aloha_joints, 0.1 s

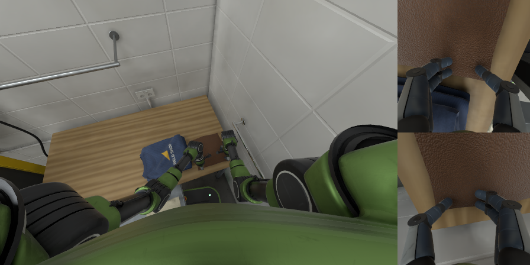R joints 3 0 74 -8 -105 -14, 401 -250 824, 13 3 -99, 97 18 14, 42, tips 0 -30 146, 12 29 146, -12 29 147. L joints -39 7 65 26 -91 44, 363 -56 824, 17 -5 -98, -97 -18 -16, 42, tips 0 30 146, 12 -29 147, -12 -29 147. Torso joints 819. Base. Head -8 62. Camera 97 -10 1806, 46 -6 -88, -14 -99 0
[-0.677, 0.130, 1.134, 0.448, -1.583, 0.761, 0.33, 0.000, 0.030, 0.146, 0.012, -0.029, 0.147, -0.012, -0.029, 0.147, 0.061, 0.006, 1.283, -0.135, -1.832, -0.244, 0.33, 0.000, -0.030, 0.146, 0.012, 0.029, 0.146, -0.012, 0.029, 0.147, 0.819, 0.000, 0.000, 0.000, -0.138, 1.083]

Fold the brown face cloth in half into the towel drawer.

[-0.657, 0.121, 1.175, 0.456, -1.622, 0.744, 0.35, 0.000, 0.033, 0.146, 0.012, -0.029, 0.146, -0.012, -0.029, 0.146, 0.055, 0.014, 1.306, -0.136, -1.878, -0.244, 0.34, 0.000, -0.032, 0.146, 0.012, 0.029, 0.146, -0.012, 0.029, 0.146, 0.819, 0.000, 0.000, 0.000, -0.138, 1.082]
